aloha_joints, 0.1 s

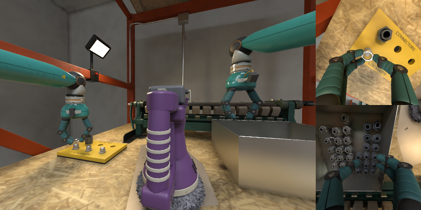R joints 99 57 -73 63 98 -98 -52, 579 -285 1064, 0 0 -100, 18 98 0, 38, tips 0 -28 145, 12 27 146, -12 27 147. L joints 90 52 -75 51 -90 85 -50, 629 339 959, 8 4 -100, 37 -93 -1, 18, tips 0 18 145, 12 -19 147, -12 -15 146. Torso joints 479. Base. Camera 198 1 1105, 100 1 -1, 1 -100 0
[1.568, 0.913, -1.302, 0.892, -1.566, 1.477, -0.881, 0.14, 0.000, 0.018, 0.145, 0.012, -0.019, 0.147, -0.012, -0.015, 0.146, 1.726, 0.995, -1.266, 1.100, 1.703, -1.713, -0.902, 0.30, 0.000, -0.028, 0.145, 0.012, 0.027, 0.146, -0.012, 0.027, 0.147, 0.479, 0.000, 0.000, 0.000]

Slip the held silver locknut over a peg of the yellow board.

[1.561, 0.911, -1.303, 0.892, -1.567, 1.470, -0.881, 0.02, 0.000, 0.012, 0.143, 0.012, -0.012, 0.145, -0.012, -0.014, 0.146, 1.726, 0.995, -1.266, 1.100, 1.703, -1.713, -0.901, 0.30, 0.000, -0.029, 0.145, 0.012, 0.027, 0.146, -0.012, 0.027, 0.147, 0.479, 0.000, 0.000, 0.000]
